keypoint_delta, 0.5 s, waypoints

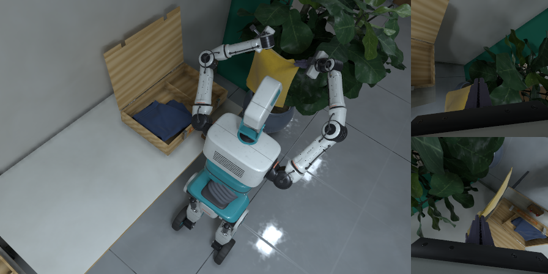R 630 1128 1290, -30 64 70, -43 57 -70, 3. L 440 1128 1465, 6 57 82, 46 -74 48, 3. Base. Camera 2528, 11 82 57, 99 -13 0

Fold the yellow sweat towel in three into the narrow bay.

R499499498498502498502497504 L498499498499503499503496503 B528500510
